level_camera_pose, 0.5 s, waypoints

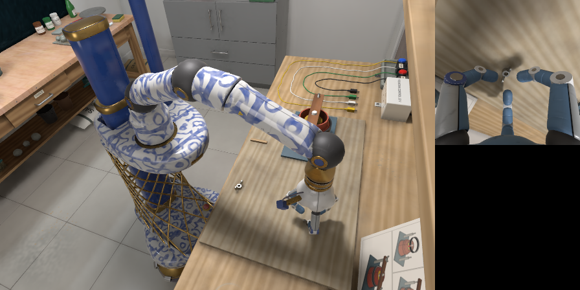R 165 679 394, 0 100 0, 16 0 99, 36, tips 0 -26 133, 23 13 133, -22 13 132. Base. Camera 1572, -8 70 71, 99 12 0
R541670348500600500516500599036t500500500i500500500m500500500 B500500500

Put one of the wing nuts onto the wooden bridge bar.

R542677348500600501516499599031t500502500i498499500m502499500
